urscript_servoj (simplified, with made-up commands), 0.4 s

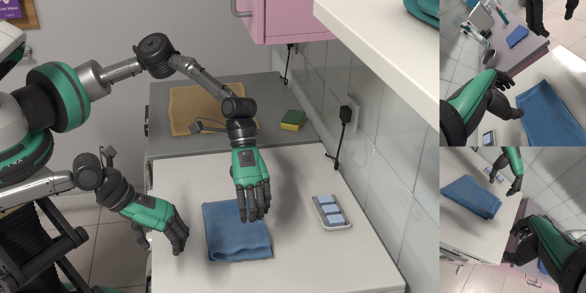R joints 108 23 -88 81 -95 61 -161, 604 36 146, 1 0 -100, 74 67 1, 44, tips 15 17 124, 21 76 125, 4 76 126, -13 77 122, -28 79 109. L joints -50 139 50 68 138 -49 -36, 663 238 130, 1 0 -100, -72 70 -1, 59, tips 15 -9 125, 21 -83 125, 4 -84 125, -13 -84 122, -27 -81 109. Torso joints 197. Camera 1142 -403 786, -55 65 -53, 78 62 -5
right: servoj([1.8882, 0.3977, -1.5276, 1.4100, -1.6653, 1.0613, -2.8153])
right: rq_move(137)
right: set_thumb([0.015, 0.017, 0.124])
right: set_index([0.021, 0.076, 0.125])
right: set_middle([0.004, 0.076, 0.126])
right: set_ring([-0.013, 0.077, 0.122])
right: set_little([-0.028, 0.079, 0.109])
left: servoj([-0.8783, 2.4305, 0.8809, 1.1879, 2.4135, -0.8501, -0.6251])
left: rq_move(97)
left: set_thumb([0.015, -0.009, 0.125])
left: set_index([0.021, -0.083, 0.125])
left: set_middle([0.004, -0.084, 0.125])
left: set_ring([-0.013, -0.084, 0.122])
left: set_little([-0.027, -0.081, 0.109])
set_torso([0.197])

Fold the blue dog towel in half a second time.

right: servoj([1.8889, 0.3986, -1.5275, 1.4121, -1.6657, 1.0617, -2.8140])
right: set_thumb([0.015, 0.016, 0.124])
right: set_index([0.021, 0.076, 0.126])
right: set_little([-0.027, 0.079, 0.109])
left: servoj([-1.1198, 2.5267, 0.9631, 0.9238, 2.4788, -0.8416, -0.7950])
left: rq_move(154)
left: set_thumb([0.015, -0.019, 0.125])
left: set_index([0.021, -0.073, 0.125])
left: set_middle([0.004, -0.072, 0.125])
left: set_ring([-0.013, -0.073, 0.122])
left: set_little([-0.027, -0.075, 0.109])
